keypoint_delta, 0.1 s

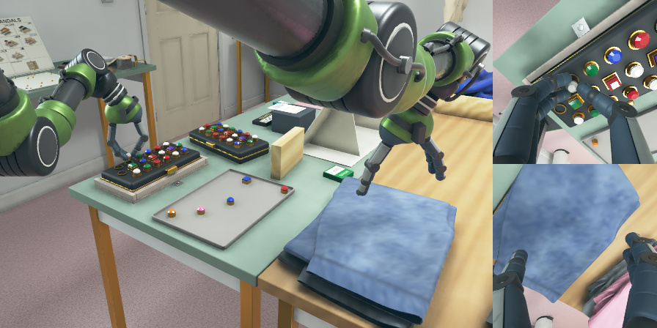R 281 343 670, 12 98 15, 97 -15 20, 126, tips 0 -75 146, 12 74 147, -12 74 147. L -311 426 991, 1 100 0, 97 -1 26, 6, tips 0 11 145, 12 -13 147, -12 -12 146. Camera 503, 0 42 91, 100 1 0

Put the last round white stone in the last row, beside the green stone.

R500500500 L500505499493500499505500502t500488495i500511496m500509496
